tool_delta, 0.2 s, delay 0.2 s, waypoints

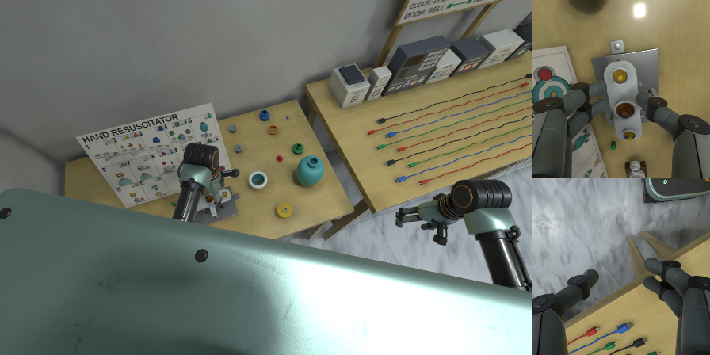R 435 684 162, 0 100 -1, -97 0 25, 50, tips 0 -34 146, 12 33 146, -12 33 146. L -163 748 291, 0 100 0, 13 0 -99, 32, tips 0 26 146, 12 -24 147, -12 -23 147. Base. Camera 1573, 0 91 42, 100 0 0

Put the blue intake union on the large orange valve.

R492488497499499504500t500500500i500500500m500500500 L444544460501500509502t500501500i500499500m500497500 B500500500
